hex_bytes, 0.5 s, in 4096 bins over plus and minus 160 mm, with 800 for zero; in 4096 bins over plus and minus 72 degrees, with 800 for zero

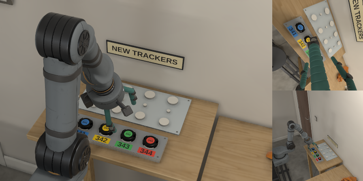R -54 958 915, 14 92 38, 6 -39 92, 110. Base. Camera 1104, 1 69 73, 100 -1 0

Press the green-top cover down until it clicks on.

done
